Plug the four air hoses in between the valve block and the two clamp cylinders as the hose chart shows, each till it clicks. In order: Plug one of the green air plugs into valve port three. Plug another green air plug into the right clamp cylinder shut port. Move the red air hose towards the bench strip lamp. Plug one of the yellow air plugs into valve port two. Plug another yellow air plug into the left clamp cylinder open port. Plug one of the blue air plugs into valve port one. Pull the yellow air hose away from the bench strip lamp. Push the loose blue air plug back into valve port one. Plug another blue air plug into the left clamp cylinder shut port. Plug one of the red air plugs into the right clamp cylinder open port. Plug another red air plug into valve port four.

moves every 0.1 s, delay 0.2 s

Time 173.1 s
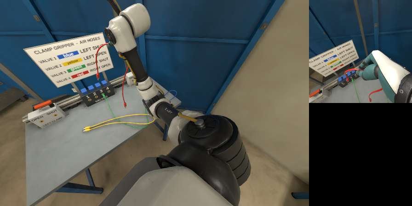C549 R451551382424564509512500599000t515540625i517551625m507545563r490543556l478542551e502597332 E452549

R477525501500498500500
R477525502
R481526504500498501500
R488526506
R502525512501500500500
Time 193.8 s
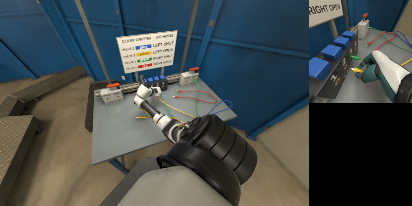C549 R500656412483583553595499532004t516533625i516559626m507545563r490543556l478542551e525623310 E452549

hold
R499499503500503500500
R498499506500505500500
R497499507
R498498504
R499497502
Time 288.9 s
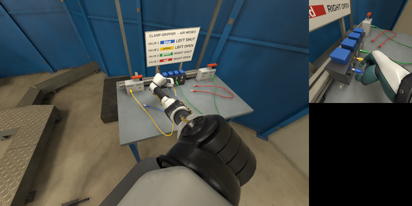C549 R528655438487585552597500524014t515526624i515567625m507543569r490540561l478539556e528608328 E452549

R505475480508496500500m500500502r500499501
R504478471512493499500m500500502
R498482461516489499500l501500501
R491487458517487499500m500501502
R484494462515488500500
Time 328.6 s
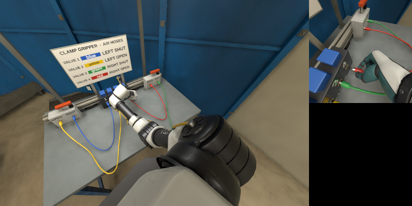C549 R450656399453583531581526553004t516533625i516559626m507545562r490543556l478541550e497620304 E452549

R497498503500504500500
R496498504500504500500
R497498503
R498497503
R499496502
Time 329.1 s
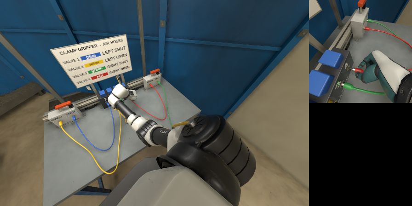C549 R449656401455583532583526549004t516533624i515559626m507545562r490543556l478541550e496618306 E452549

hold
hold
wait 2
Rt503508498i502489496m500500501l500500501
R500498498
hold
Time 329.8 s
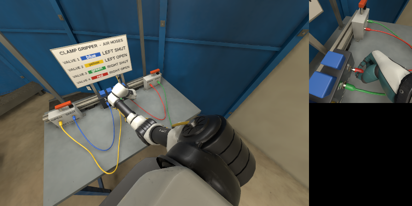C549 R449656402455583532583526549004t516533624i515559626m507545562r490543556l478541550e495617307 E452549

hold
hold
R500497498
R499497499
R499498499
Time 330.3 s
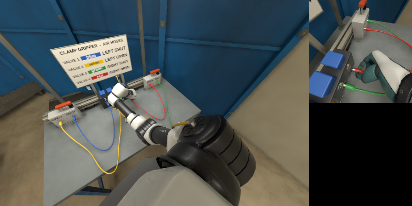C549 R449656401455583532583526549004t517532625i516558626m507545563r490543556l478541551e495617306 E452549

R499499500
hold
hold
R499497500
hold
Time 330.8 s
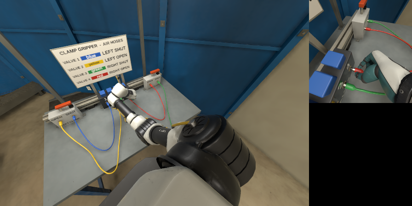C549 R449656402455583532583526549004t517532625i516558626m507545563r490543556l478541551e494617307 E452549

Rt502511497
Rt503513497i502488496
Rt503514496i502486495
Rt504522492i504478491
R500498499502501501500t505532485i506468483
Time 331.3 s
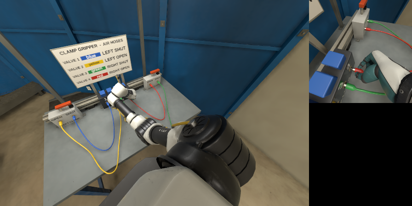C549 R449656402455583532583526549004t516533625i516558626m507545563r490543556l478541551e494617307 E452549

R499497499t506536483i508465481
R497498500502501501500t506535483i508465480
R496497502
R494497503
R492496504
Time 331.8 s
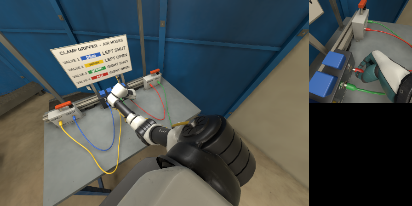C549 R448656402455582534583526549002t516534624i516558626m507545563r490543556l478541551e494617307 E452549

R492498504
R492497504
R491496505
R491496505
R491497505
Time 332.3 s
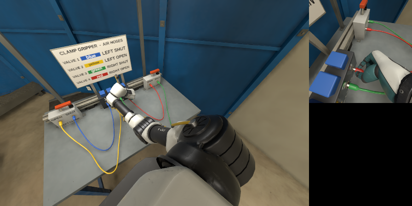C549 R446656404455582534584525548001t516535624i516558626m507545563r490543556l478541551e491615308 E452549

R491497505
Rt505534483i508464480l501500500
R494497502
R499497498
R502498496
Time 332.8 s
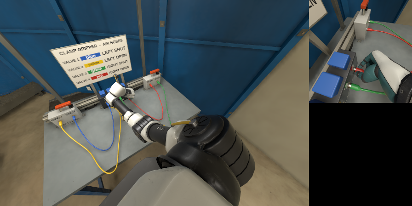C549 R445655405455583535584525548001t515536624i516559626m507545563r490543556l478541551e490614309 E452549

R505499495
R505499495
hold
R504498495
hold
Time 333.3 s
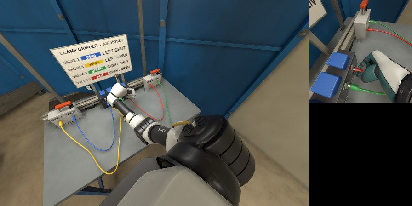C549 R447655403454582535583526549001t516535624i516558626m507545563r490543556l478542551e493616307 E452549

hold
hold
Rt501527489i505472487
Rt500509497i502490497
Rt500499500i500501500
Rt500497500i499503500
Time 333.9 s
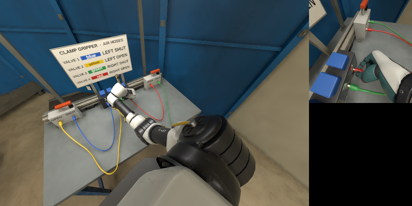C549 R447655403454581535583526549001t517535624i516558626m507545563r490543556l478542551e494616306 E452549

Rt500495500i499505500
Rt499487500i499513499m500498503r500498503l500499501
Rt498490500i499510499m500497505r500499503l500498505
Rt498494500m499499507r500498506l500499504
Ri500501500m499500506r500499503l500499503
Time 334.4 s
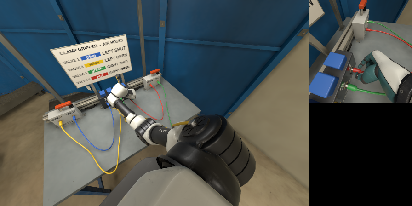C549 R448655403454582535583526549011t517529624i516565626m507544564r490543557l478541551e494617307 E452549

Rm499501506r500500502l501500502
Rm500500502r500500502
Rm500500502l501500502
R500496498m500501502r500500502l500500502
R502489497r500500502
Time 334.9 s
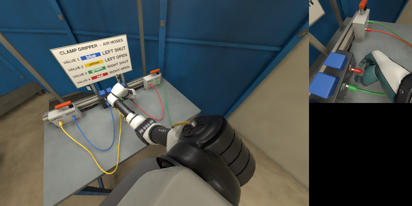C549 R448655403454582535583526549020t515522624i515571625m506543573r490541563l479540557e494617307 E452549

R505481494l500500502
R510477489
R513476484r500499501
R517475478
R519472474r500499501
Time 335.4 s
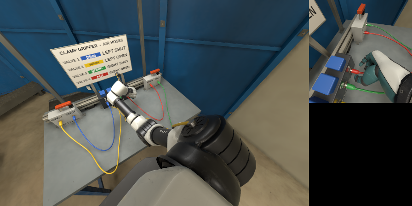C549 R451649400454582535583526549020t515522624i515571625m506544574r490541565l478539559e496618306 E452549

R520470471
R519468471
R518467472
R517468473
R515470474
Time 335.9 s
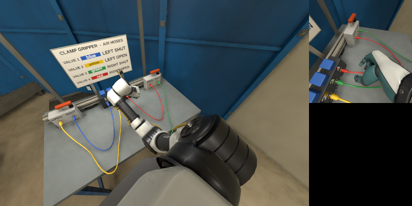C549 R459636388454582535583526549020t515522624i515571625m506544574r490540566l478539559e502624300 E452549

R513474478
R508483486
hold
hold
hold
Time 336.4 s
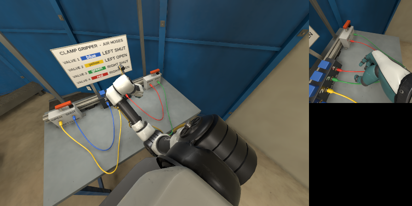C549 R466624379454582535583526549020t515522624i515571625m506544574r490540566l478539559e504626297 E452549

hold
hold
hold
hold
hold
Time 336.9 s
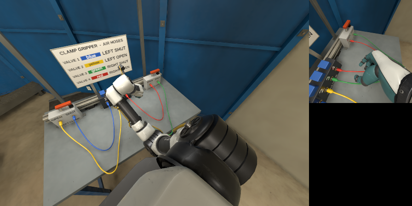C549 R466625379454582535583526549020t515522624i515571625m506544574r490540566l478539559e504626296 E452549

hold
hold
hold
hold
hold
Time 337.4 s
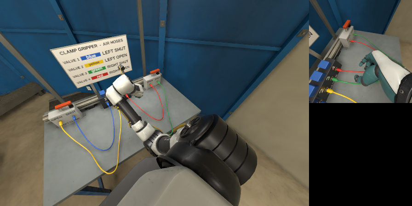C549 R466625379454582535583526549020t515522624i515571625m506544574r490540566l478539559e504626296 E452549

done
